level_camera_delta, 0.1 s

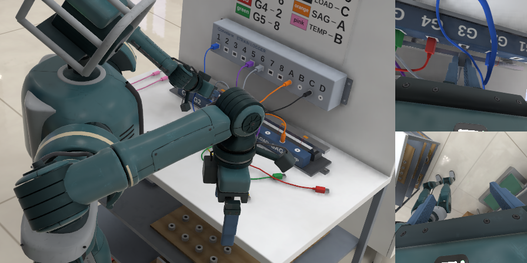R 104 679 749, 0 100 0, 5 0 -100, 110. L 140 1007 1714, 57 58 58, -71 0 70, 13. Base. Camera 1090, 5 56 82, 100 -8 0

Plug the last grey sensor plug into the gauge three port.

R500500500 L500505500500500500487
